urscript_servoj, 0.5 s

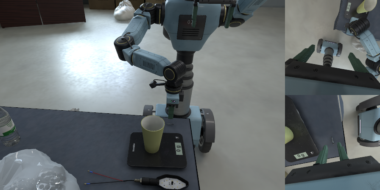R joints 73 19 -79 75 -107 90 -36, 520 -95 67, 0 0 -100, -100 1 0, 31. L joints 131 12 -102 76 129 -97 63, 421 26 427, 0 0 -100, 0 -100 0, 110. Torso joints 174. Camera 1198 -149 625, -82 -9 -57, -10 99 0
servoj([1.2660, 0.3400, -1.3839, 1.3057, -1.8683, 1.5702, -0.6210]) # right
rq_move(183) # right
servoj([2.2848, 0.2027, -1.7774, 1.3276, 2.2580, -1.7008, 1.0958]) # left
rq_move(0) # left
set_torso([0.174])

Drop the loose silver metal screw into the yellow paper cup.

servoj([1.2031, 0.3240, -1.4168, 1.2405, -1.9038, 1.4797, -0.7034]) # right
